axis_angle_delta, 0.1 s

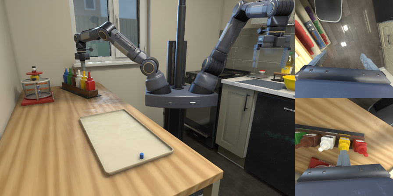R -161 -705 202, 0 0 -100, 51 86 0, 0. L 431 308 304, 0 0 -100, 0 100 0, 110. Base. Camera 1217 -222 395, -96 0 -29, 0 100 0

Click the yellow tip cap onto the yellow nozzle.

right position: 0.1 0.1 -0.7; rotation: 0.43 -0.89 -0.14 0.1
left position: 0.0 0.1 0.0
base: 0.0 0.0 0.0
